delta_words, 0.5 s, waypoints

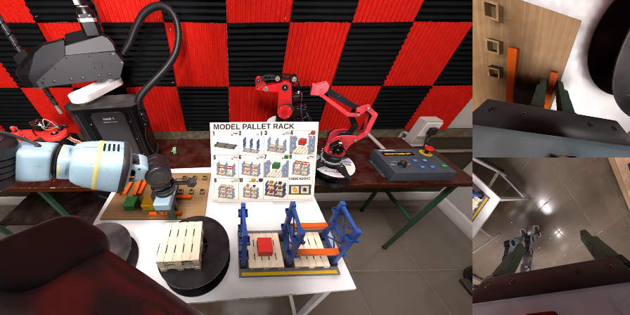R 472 285 -60, 1 100 0, 89 -1 -45, 110. L -221 575 382, 1 100 0, 3 0 -100, 19. Base. Head 27 40. Camera 598, 0 64 77, 100 0 0

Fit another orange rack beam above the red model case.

R left 1 tipaway 0 L tipaway 0 close 11 B499499500
